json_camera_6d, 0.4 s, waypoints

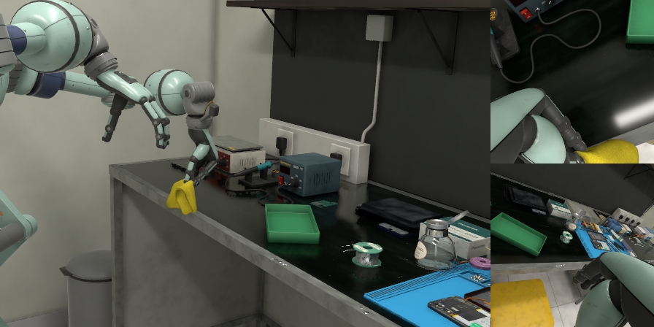R -214 -49 1166, -4 97 23, 98 8 -18, 96, tips 15 -12 123, 21 106 124, 4 106 125, -13 107 122. L -132 44 1497, -45 87 -19, -56 -44 -70, 0, tips 13 -34 125, 24 -48 125, 6 -50 124, -10 -43 55. Camera 460, 4 -97 -23
{"right": {"position": [-0.214, -0.049, 1.166], "rotation": [0.197, -0.222, 0.955, 0.980, 0.081, -0.184], "gripper": 0.096, "thumb": [0.015, -0.012, 0.123], "index": [0.021, 0.106, 0.124], "middle": [0.004, 0.106, 0.125], "ring": [-0.013, 0.107, 0.122]}, "left": {"position": [-0.132, 0.044, 1.497], "rotation": [0.695, 0.203, -0.690, -0.563, -0.444, -0.698], "gripper": 0.000, "thumb": [0.013, -0.034, 0.125], "index": [0.024, -0.048, 0.125], "middle": [0.006, -0.050, 0.124], "ring": [-0.010, -0.043, 0.055]}}

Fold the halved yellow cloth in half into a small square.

{"right": {"position": [-0.215, -0.049, 1.166], "rotation": [0.197, -0.222, 0.955, 0.980, 0.080, -0.184], "gripper": 0.096, "thumb": [0.015, -0.012, 0.123], "index": [0.021, 0.106, 0.124], "middle": [0.004, 0.106, 0.125], "ring": [-0.013, 0.107, 0.122]}, "left": {"position": [-0.101, 0.052, 1.530], "rotation": [0.694, 0.202, -0.691, -0.577, -0.418, -0.702], "gripper": 0.000, "thumb": [0.016, -0.054, 0.119], "index": [0.021, -0.041, 0.122], "middle": [0.005, -0.044, 0.122], "ring": [-0.010, -0.042, 0.056]}}
